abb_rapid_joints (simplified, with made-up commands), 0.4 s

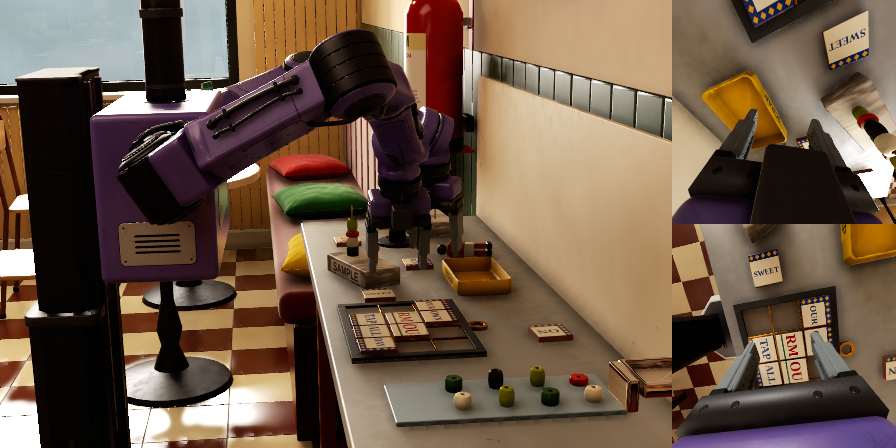R joints 122 20 60 111 102 62 -34, 409 20 864, -1 22 -98, 100 4 0, 72. L joints 113 45 62 106 -57 -93 -36, 502 203 846, 7 10 -99, -86 52 0, 72. Torso joints 647. Base. Camera 230 -1532 1296, 5 97 -23, 100 -6 -2
T_ROB_R: MoveAbsJ [122.1,19.8,60.1,110.5,101.9,61.6,-33.8], v10, fine, tool0;
T_ROB_R: g_MoveTo 72.3;
T_ROB_L: MoveAbsJ [112.5,45.3,62.1,106.5,-56.7,-92.9,-36.2], v10, fine, tool0;
T_ROB_L: g_MoveTo 72.2;
Set_torso [646.7];
Set_base [0.0,0.0,0.0];

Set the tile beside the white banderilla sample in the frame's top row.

T_ROB_R: MoveAbsJ [113.3,4.0,63.8,99.6,100.8,53.1,-23.3], v300, fine, tool0;
T_ROB_L: MoveAbsJ [113.7,62.6,56.6,104.9,-56.8,-91.8,-29.6], v300, fine, tool0;
